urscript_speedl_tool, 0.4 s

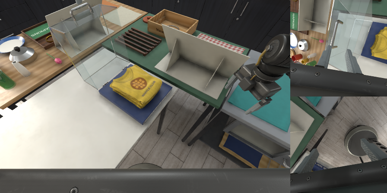R 350 418 275, -1 100 0, 28 0 -96, 108. L -253 191 561, -20 90 39, 73 40 -55, 35. Base. Head 0 56. Camera 619, 0 83 56, 100 0 0

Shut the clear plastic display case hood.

speedl(in_tool([0.019, 0.025, -0.002, 0.00, 0.01, 0.06]), a=5) # right
rq_move(5) # right
speedl(in_tool([0.002, -0.046, 0.028, 0.02, 0.00, 0.01]), a=5) # left
rq_move(173) # left
set_base([0.000, 0.000, 0.000])
set_head([0.00, 0.00])
